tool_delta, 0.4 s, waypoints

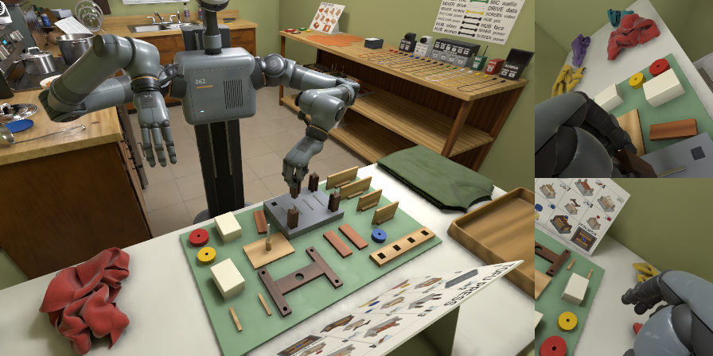R -254 365 612, 0 100 0, 31 0 -95, 96, tips 17 -13 122, 29 106 123, 6 107 125, -18 107 121. L 83 507 664, 1 100 -1, 72 0 69, 16, tips 16 -28 123, 25 -61 125, 6 -61 125, -14 -43 56. Camera 672, 0 60 80, 100 0 0

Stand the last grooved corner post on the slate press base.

R500500500 L559478529500501529485t502482495i499512496m500508497r500500500
